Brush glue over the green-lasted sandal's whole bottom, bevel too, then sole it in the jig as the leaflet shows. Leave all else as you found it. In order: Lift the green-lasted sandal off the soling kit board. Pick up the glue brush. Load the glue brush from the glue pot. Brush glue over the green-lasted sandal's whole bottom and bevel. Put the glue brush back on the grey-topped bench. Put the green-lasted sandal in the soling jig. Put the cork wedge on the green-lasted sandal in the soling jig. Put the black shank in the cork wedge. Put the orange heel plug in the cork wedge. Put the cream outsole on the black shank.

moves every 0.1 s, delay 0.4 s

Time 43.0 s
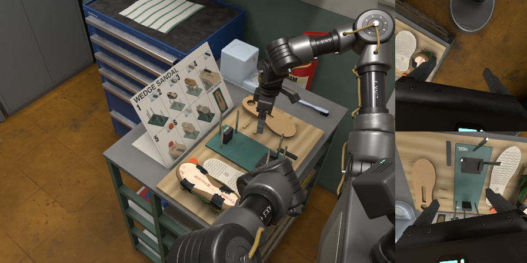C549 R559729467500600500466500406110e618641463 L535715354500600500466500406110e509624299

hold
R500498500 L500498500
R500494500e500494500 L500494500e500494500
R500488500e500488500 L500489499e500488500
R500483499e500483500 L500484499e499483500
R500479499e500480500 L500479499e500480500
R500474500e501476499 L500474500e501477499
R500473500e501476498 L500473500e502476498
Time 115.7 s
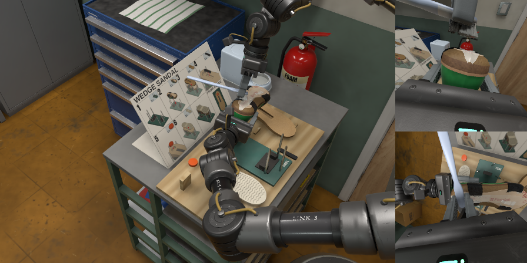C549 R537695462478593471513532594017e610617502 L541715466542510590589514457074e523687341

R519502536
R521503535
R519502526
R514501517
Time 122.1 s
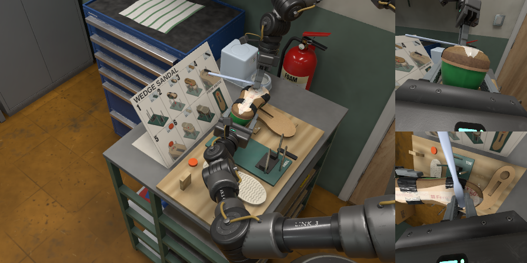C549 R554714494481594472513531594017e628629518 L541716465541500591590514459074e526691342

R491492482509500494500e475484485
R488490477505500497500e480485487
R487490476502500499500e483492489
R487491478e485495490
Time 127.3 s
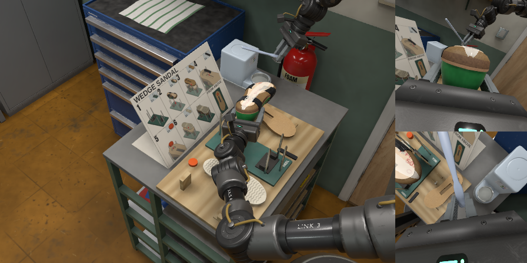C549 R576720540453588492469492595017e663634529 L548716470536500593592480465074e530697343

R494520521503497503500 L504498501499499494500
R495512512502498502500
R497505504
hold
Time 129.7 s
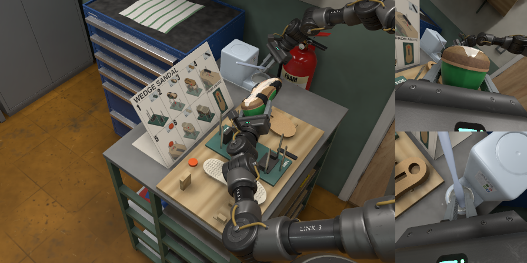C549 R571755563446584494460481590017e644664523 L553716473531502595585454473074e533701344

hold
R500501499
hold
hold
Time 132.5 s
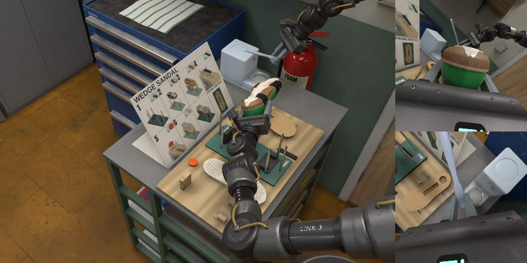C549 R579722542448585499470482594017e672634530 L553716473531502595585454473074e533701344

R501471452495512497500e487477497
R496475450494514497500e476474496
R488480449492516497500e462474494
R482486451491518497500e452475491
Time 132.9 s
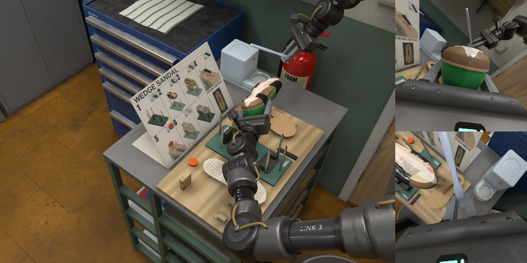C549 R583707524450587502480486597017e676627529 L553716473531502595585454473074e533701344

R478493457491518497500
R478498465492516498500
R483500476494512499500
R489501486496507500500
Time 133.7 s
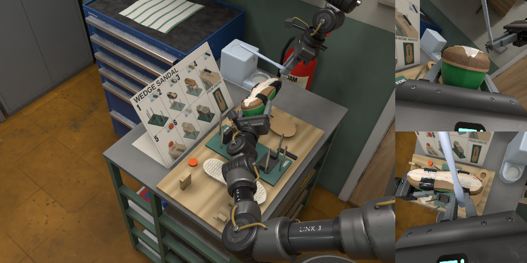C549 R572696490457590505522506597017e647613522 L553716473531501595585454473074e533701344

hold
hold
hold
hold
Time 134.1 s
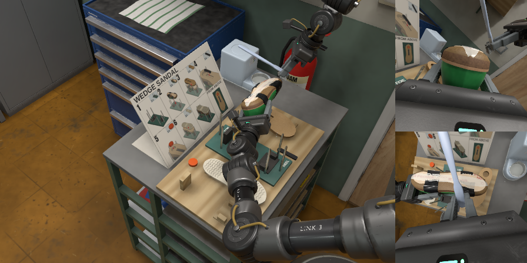C549 R572696489457590503524508597017e647613522 L553716473531502595585454473074e533701344

R494502495502500500500
R487506490502500499500
R480511483501500500500
R477514480499501501500e470506490
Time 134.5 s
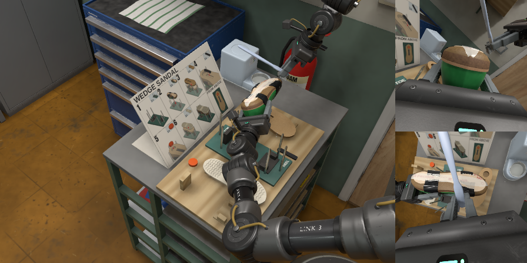C549 R572696489457590503524508597017e647613522 L553716473531502595585454473074e533701344

R481513484498501502500e478505492
R489509491e488507497
R496504497e496506500
Re500502501
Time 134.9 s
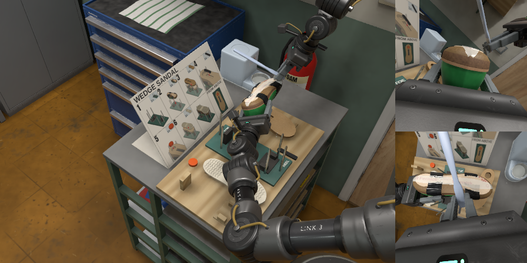C549 R566700484458590505524506597017e635614518 L553716473531502595585454473074e533701344

R501500499
hold
hold
hold
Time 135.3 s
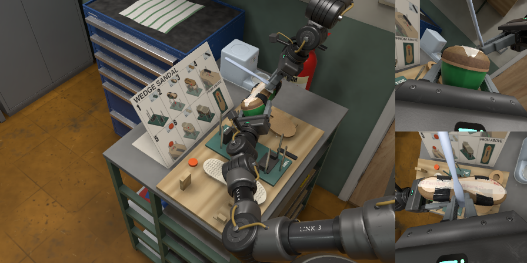C549 R561703481456590504524508597017e632616517 L553716473531502595585454473074e533701344

hold
hold
R499503500
R496506498
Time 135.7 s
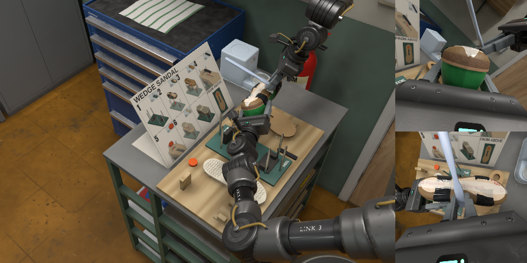C549 R561703481456590504524508597017e632616517 L553716473531502595585454473074e533701344

R492503491498500501500
R488497484497500503500
R487494478497500503500 L501498500501500500500
R488492474 L502497500500500500500
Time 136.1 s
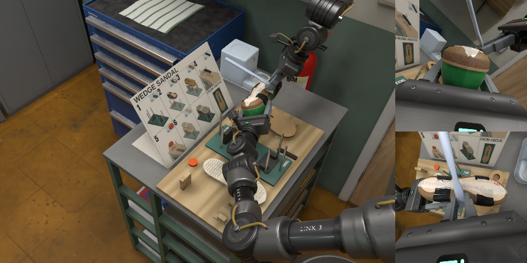C549 R561704481456590504524508597017e632617517 L553716473531502595585454473074e533701344

R488489474498500501500 L502494499497500502500
R487486475498499499500e482486484 L501492499493500505500
R486485477502496493500 L501491500490501507500
R486485481508494485500 L502490500490501506500
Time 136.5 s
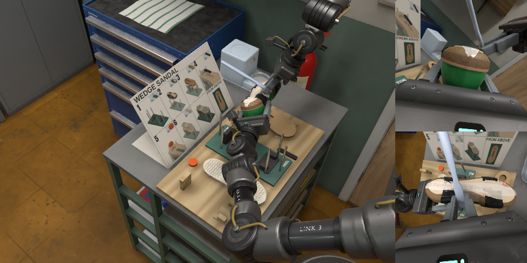C549 R556703474454589500524512596017e626617514 L552716473531502595585454474074e533701344

R484488486510492477500 L500492499491500506500
R484491490509490472500 L500494498493500505500e488479505
R487494494505491474500 L499495498495500503500e491483504
R490496496502493480500 L499495499497500502500e495491502
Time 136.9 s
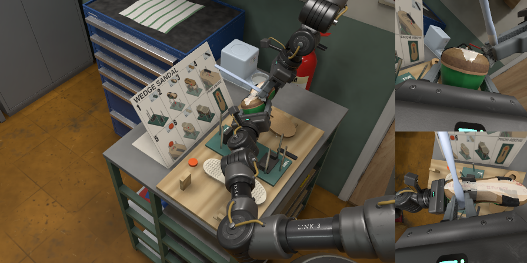C549 R551697465460592501521509597017e615608503 L553714472531516594588457479074e527693344

R499500500501498494500 L501498500500500501500
R506501502500503509500 L502498501503500500500
R512503505498507521500 L503500501504500498500
R516505507495509526500 L502500501506500496500
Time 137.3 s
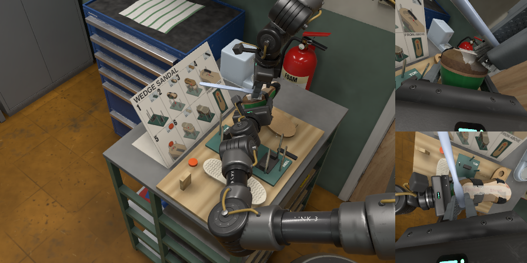C549 R545694461496600507509493599017e599604481 L552713472529528592590460483074e524686346

R516509509492509525500 L500501501508500495500
R514513511491508522500 L499503500510499495500
R512515515493506515500 L499503500512500494500
R512516518496503508500 L500502501512500493500
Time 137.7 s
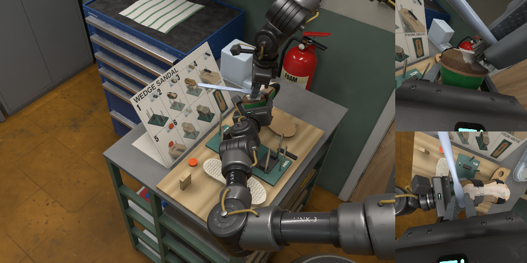C549 R547694461480598507514496599017e608605495 L553713472530525592590460482074e525689345

R512515521e522515520 L501500501510500494500
R512513522500501501500e519510515 L503500500506500497500
R512510523502501499500e516506511 L502498499
R512510522503500498500e513504508
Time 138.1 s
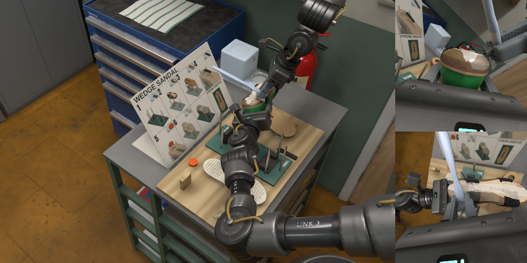C549 R552699467455589499523512597017e622615511 L553715473531510595587456476074e531698344

R510508517504500498500e508502505
R507505512
R501502502
R496499494500500500500
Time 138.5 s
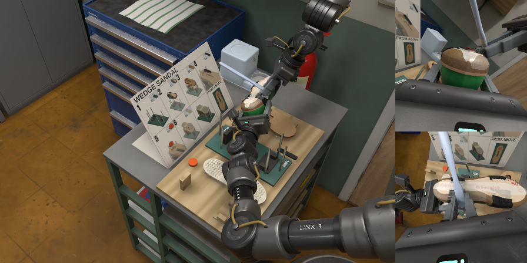C549 R557703476454589500524512596017e629618516 L553716473531503595585455474074e533700344

R491496485498500501500
R488493478497500502500
R487491475498500502500 L503497500500501500500
R488491475 L503497500498500501500
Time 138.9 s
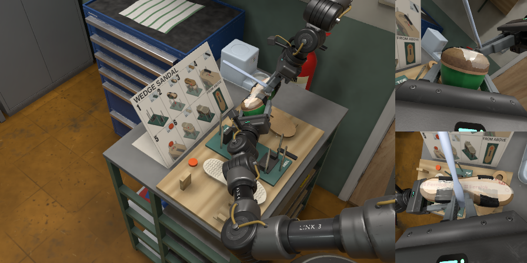C549 R559705479456590502524509597017e630618517 L553716473531503595585455474074e532700344

R489489478500499499500 L502494500494500503500
R488486479502497496500 L502492499491500506500
R487485482505495489500 L501492498490501507500
R487487485508494482500 L501493498491501506500
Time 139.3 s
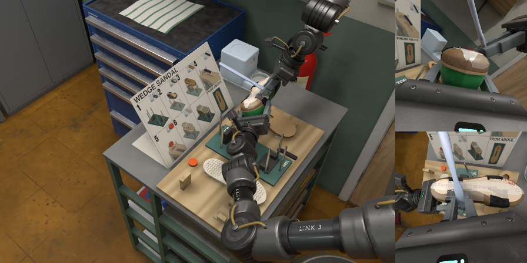C549 R555702471454589500524512596017e624616512 L552716473531503595585454474074e532699344

R486490489509492476500e458476447 L499493499493500504500
R487493492508491473500 L499495498494500503500
R489495495504492477500 L500496499496500502500
R493497497501494484500 L500497500498500502500
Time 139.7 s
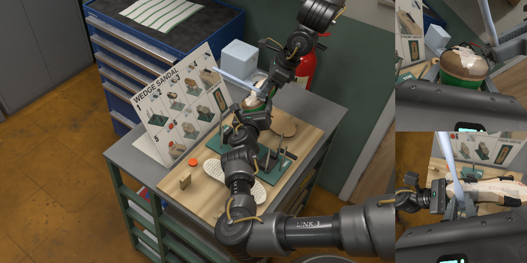C549 R550696464464593502520505598017e612608500 L553714472530518594589458480074e526691345

R499500501500499497500 L501499500
R506502503500503510500 L501499501502500499500
R512503505498507520500 L502500501505500498500
R515504506496509524500 L501499501506499497500
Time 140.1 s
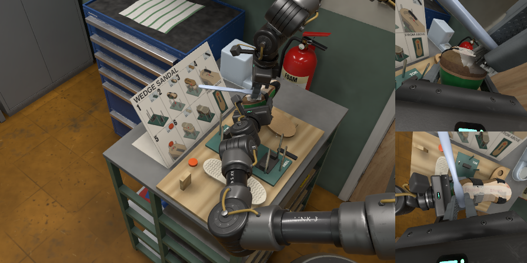C549 R545693460498600508507492599017e598604480 L552712472530528591590460483074e524686346

R512505505494508521500 L500500499505499497500
R508504503495505515500 L499500499504500498500
R501501499499501503500 L499499498
R495498496503497492500 L499497498499500500500
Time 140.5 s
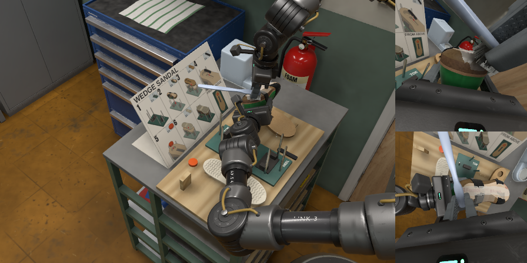C549 R547694461482598507514495599017e607605493 L553713472530525592590460482074e525689345

R490496494506493482500 L499496497497500502500
R488495494506492476500 L500495498496500503500
R490496495504493478500 L501495499497500502500
R493498497501495485500
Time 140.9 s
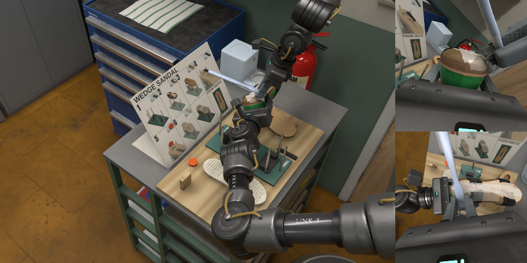C549 R549695463469595504519502598017e610606498 L553713472530521593589459481074e526690345

R500500500500499498500
R506501503500503510500 L502499501502500500500
R512503505498507521500 L503500501504500498500
R515506506495509527500e539508552 L502500501506500496500
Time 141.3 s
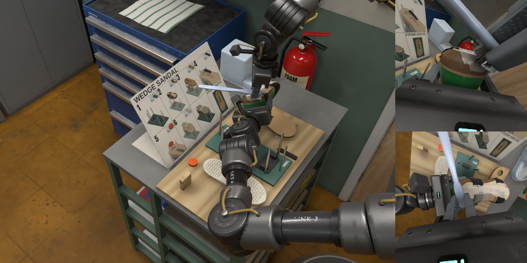C549 R545693460498600509507491599017e598604480 L552712472529528592590460483074e524687346

R515510509491509526500e543515553 L500501501509500495500
R514513512490507521500e540525548 L500502500511500495500
R513515515493505514500e532525536 L500504500512500494500
R512516518497503507500 L500502501513500493500
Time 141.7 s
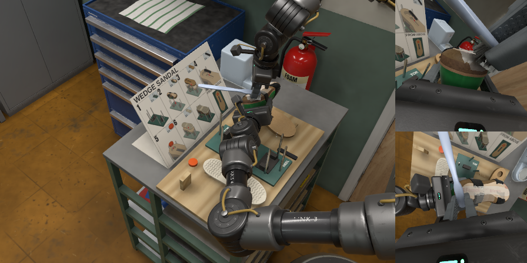C549 R547694461480598508514495599017e608605494 L553713472530525592590459482074e526690345

R512514520499502503500 L501500500509500495500
R512512522 L502499499505500497500
R512510523502500499500
R512509524503500498500
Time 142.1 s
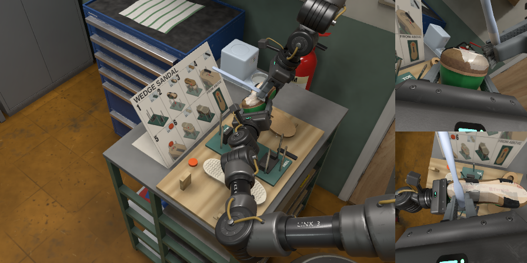C549 R553699467455589500523511597017e621614510 L553715473531509595586456476074e531698344

R512505520504500498500
R512502515505500498500
R509496507503500498500
R506493503 L500498498502500499500
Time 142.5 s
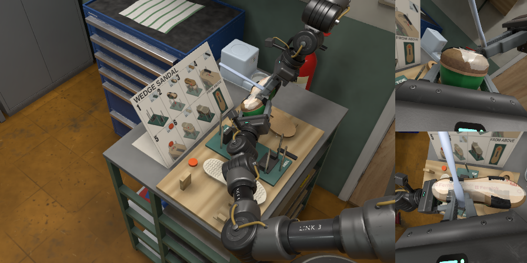C549 R557703476455589501523511597017e629618516 L553716473531503595585454474074e533700344

R503494501501500500500 L500500499
R502497500
hold
hold
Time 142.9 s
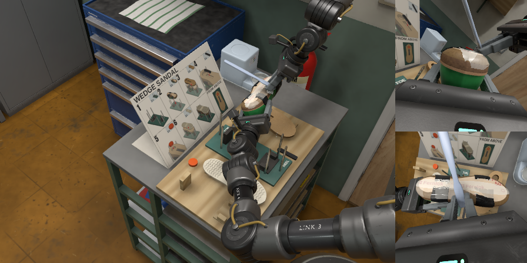C549 R562704482457590505523506597017e632617517 L553715473531502595585455473074e533700344

hold
hold
hold
hold
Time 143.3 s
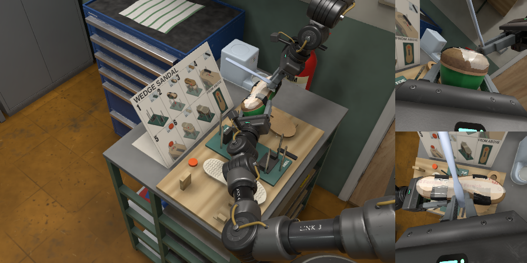C549 R562703482457590506523505597017e632616517 L553716473531502595585454473074e533700344

hold
R504495502501500499500
R509490504
R515486509501500499500
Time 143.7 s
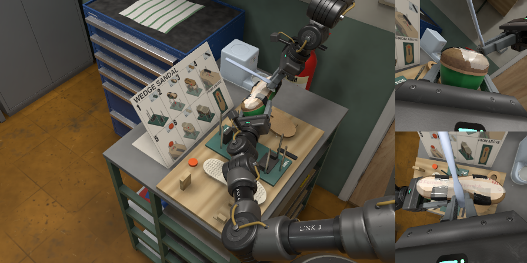C549 R562702482457590505523505597017e632616517 L553716473531502595585454473074e533700344

R520485514501500499500e524488506
R519488514
R514492510499500501500
R507496505
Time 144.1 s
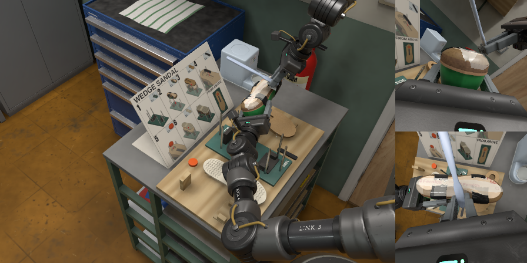C549 R565700483458591506523504597017e636614518 L553716473531502595585454473074e533700344

R502499501500500500500
hold
hold
hold
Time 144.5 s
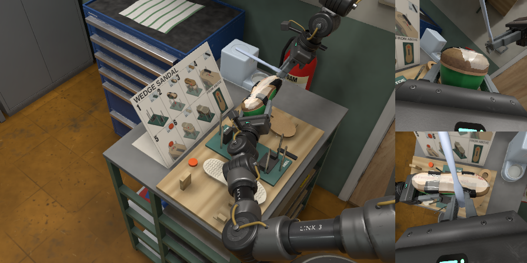C549 R572696488458590506523504597017e645612521 L553716473531502595585454473074e533700344

hold
hold
hold
hold
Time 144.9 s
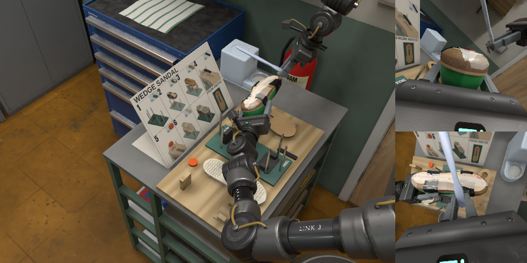C549 R571696488458591506523504597017e645612521 L553716473531502595585454473074e533700344

R500499499
hold
hold
hold
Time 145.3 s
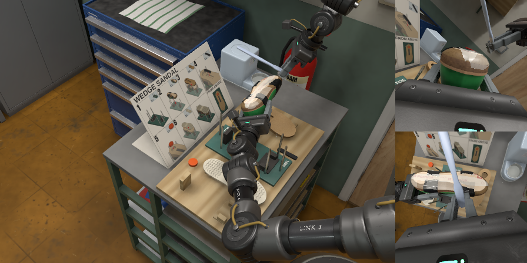C549 R571696489458591506523504597017e645612521 L553716473531502595585454473074e533700344

R494500493501500499500
R486501485502500499500
R478501476499500501500
R475499469496500504500
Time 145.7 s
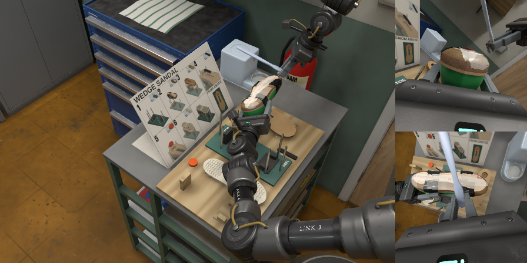C549 R571696489458591506523504597017e645612521 L553716473531502595585454473074e533700344

R476497466496500504500e473499487
R480496466497500502500e470493482 L501498500500500500500
R483492469498500501500 L501496499496500503500
R484490473499499499500 L500493497492500505500
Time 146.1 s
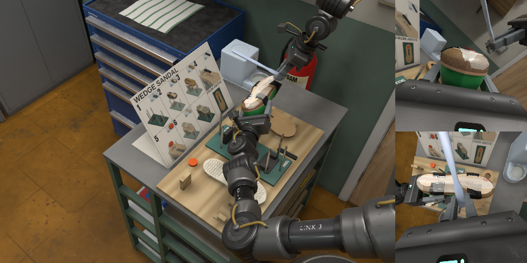C549 R565696481458590506523505597017e634611516 L553716473531502595585454473074e533700344

R483491477504497492500 L499492496490500506500
R481493481508494484500 L500492498490500505500
R480495485510492477500 L499493498492500505500
R481497490509492473500 L498495498494500504500
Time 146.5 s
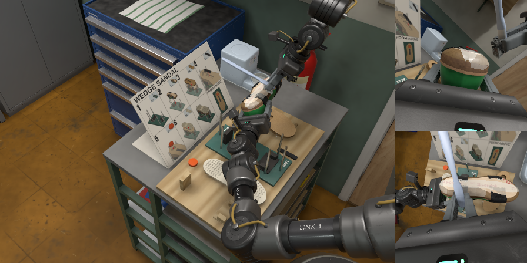C549 R556694468455589502523509597017e623608509 L553715473531508595586456476074e530696344

R485498493506493476500 L499496498496500502500
R490499496503494482500 L501496499498500501500
R496503500501497491500
R502507502500500499500
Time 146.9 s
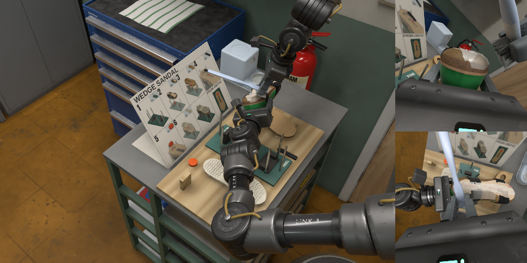C549 R548691461479597509514494599017e604602488 L553713472529524593590460482074e525689345

R509509504499504513500 L501499501503500499500
R513508505497507525500e533503550 L501500501505500498500
R514507505495508526500e536506550 L501500501506500497500
R512505505494506520500e528509537 L501498501506500497500
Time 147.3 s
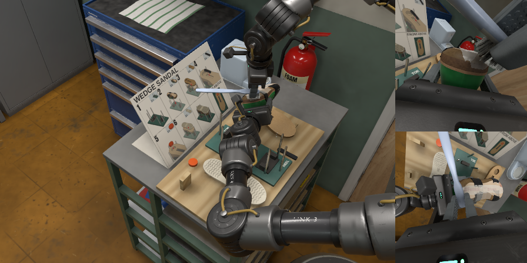C549 R544692459501599513506487599017e596603477 L552712471529528592590461484074e524687346

R505503501498502506500 L499498499503500498500
R496499496502498494500 L499496498500500500500
R490498494505495483500 L498496497497500502500
R487497493505494478500 L499495497496500502500
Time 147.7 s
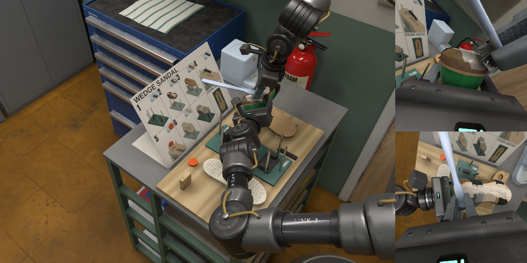C549 R548695461475596510516494599017e607604492 L553714472529524593590459482074e526690345

R490497495503494480500 L501495499497500502500
R494498497502496487500
R501500501501500500500
R506502503499503512500 L502499501503500499500
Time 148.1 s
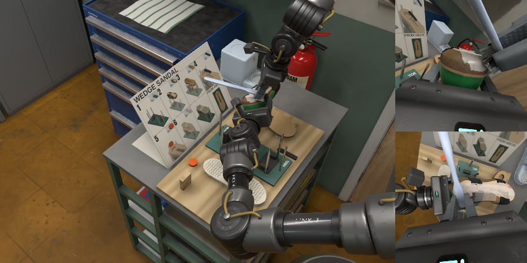C549 R547695461484598511512491599017e601603485 L552713472529525592590459483074e525688345

R512505506496506522500 L502500501505500498500
R516508508493508527500 L501501501507500496500
R516511512490508526500 L501501501510500495500
R514514514490506521500 L501503501511500494500
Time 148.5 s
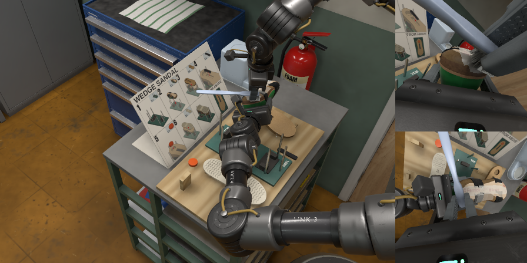C549 R545694460494599513508487599017e600603482 L552713472529527592590460484074e525688346

R511514514494504512500 L500503501510500495500
R508512511 L500499500509500496500
R502506504499501501500 L500496498505500498500
R499500497499500500500 L500494497499500501500
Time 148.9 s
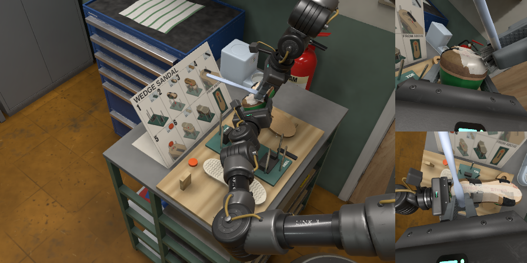C549 R551697464461592505520503598017e616610504 L553714472530516594588457479074e529695344

R495494490502499497500 L501492497495500503500
R493492486505498493500e477480474 L502493498493501504500
R491493487506498492500e476481472 L502494499494501504500
R493495491504498494500 L501496499496500503500
